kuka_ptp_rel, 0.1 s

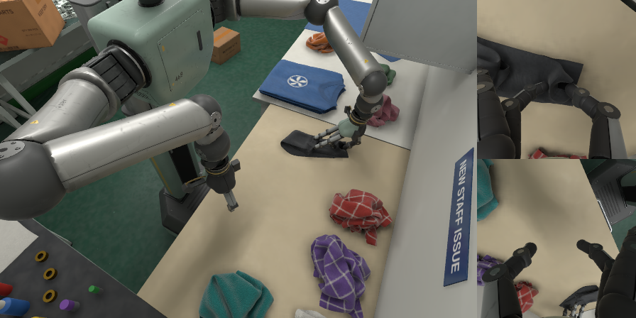R joints 122 54 -120 138 -74 8 20, 383 -245 945, 2 0 -100, -87 50 -2, 59, tips 0 -39 145, 23 100 132, 0 38 147, -23 103 129. L joints 94 20 -124 62 -64 24 -21, 620 212 801, -11 -4 -99, 90 41 -12, 23, tips 0 22 144, 23 -97 134, 0 -19 146, -23 -100 132. Torso joints 706. Base. Camera 608 -506 1592, -32 49 -81, 87 49 -4

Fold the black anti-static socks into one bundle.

R: GRIP(59.9)
L: PTP_REL {A1 0.02, A2 0.03, A3 0.01, A4 0.07, A5 0.00, A6 -0.03, A7 0.03}
L: GRIP(15.2)
L: SET_thumb({thumb_x 0.0, thumb_y 7.0, thumb_z 3.0})
L: SET_index({index_x 0.0, index_y -2.1, index_z -3.1})
L: SET_middle({middle_x 0.0, middle_y -12.8, middle_z 5.6})
L: SET_ring({ring_x 0.0, ring_y -3.0, ring_z -1.0})
